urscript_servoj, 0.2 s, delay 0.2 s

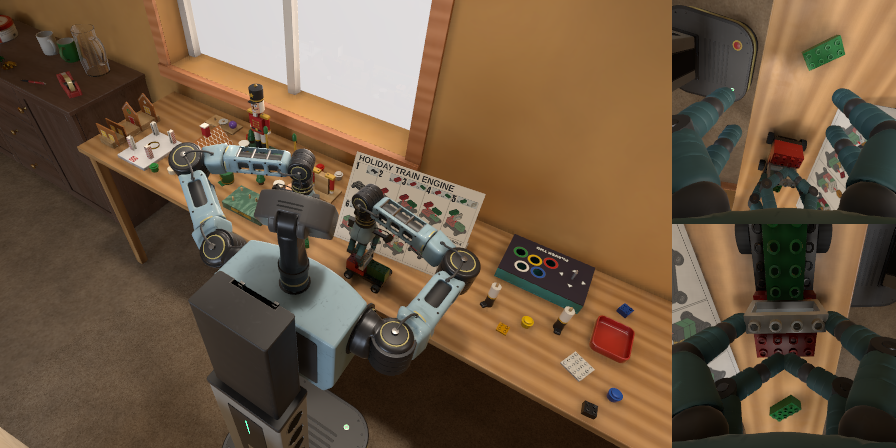R joints 88 14 -83 97 -91 97 83, 408 22 95, -2 -1 -100, -100 1 2, 56, tips 18 -34 130, 19 38 131, -19 5 124, -19 -5 124. L joints 125 62 -106 129 -68 92 81, 353 201 171, 0 1 -100, 96 27 0, 78, tips 18 47 131, 19 -48 131, -19 -47 131, -19 47 131. Torso joints 562. Base. Camera -400 -377 1163, 59 36 -73, 55 -84 3
servoj([1.5346, 0.2379, -1.4540, 1.6862, -1.5815, 1.6899, 1.4569]) # right
rq_move(127) # right
set_thumb([0.018, -0.034, 0.130]) # right
set_index([0.019, 0.038, 0.131]) # right
set_middle([-0.019, 0.005, 0.124]) # right
set_ring([-0.019, -0.005, 0.124]) # right
servoj([2.1887, 1.0770, -1.8529, 2.2580, -1.1892, 1.6049, 1.4203]) # left
rq_move(77) # left
set_thumb([0.018, 0.047, 0.131]) # left
set_index([0.019, -0.048, 0.131]) # left
set_middle([-0.019, -0.047, 0.131]) # left
set_ring([-0.019, 0.047, 0.131]) # left
set_torso([0.562])
set_base([0.000, 0.000, 0.0000])

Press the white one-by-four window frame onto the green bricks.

servoj([1.5293, 0.2507, -1.4528, 1.6892, -1.5768, 1.6893, 1.4475]) # right
rq_move(161) # right
set_thumb([0.018, 0.003, 0.116]) # right
set_index([0.018, -0.017, 0.103]) # right
set_middle([-0.019, -0.016, 0.110]) # right
set_ring([-0.019, 0.016, 0.110]) # right
set_index([0.019, -0.047, 0.131]) # left
set_base([0.000, 0.000, -0.0001])
